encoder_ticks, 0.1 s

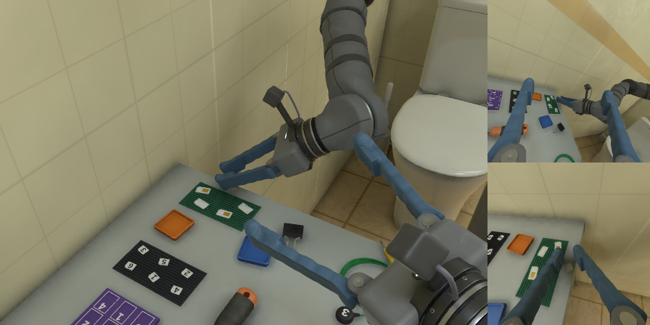R joints 68 -4 -107 87 48 -107 -38, 566 124 28, 82 -2 -57, -3 -100 0, 18. L joints -31 45 42 115 150 -69 152, 417 398 258, 66 -75 -7, -69 -64 36, 124. Camera 423 743 568, 14 -77 -63, -99 -17 -1
2821,2008,827,3043,2591,828,1618,18,1695,2566,2532,3360,3758,1258,3780,124

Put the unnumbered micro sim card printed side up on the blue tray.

2872,2066,777,3114,2513,992,1520,18,1695,2566,2532,3361,3757,1258,3781,124
